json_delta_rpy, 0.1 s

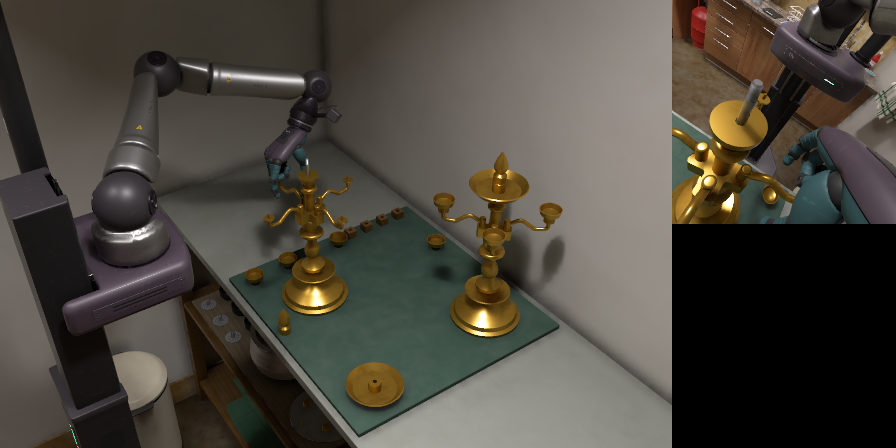R 456 83 289, -1 -16 -99, -100 -9 2, 41, tips 15 8 124, 15 85 125, 7 43 74, -10 41 65, -21 39 59. Base. Camera -218 -1239 1258, 42 69 -59, 85 -53 -3

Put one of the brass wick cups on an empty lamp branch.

{"arm": {"position": {"x": 2.3, "y": 3.3, "z": 11.2}, "rotation": {"roll": 0.0, "pitch": 0.0, "yaw": 1.0}}}
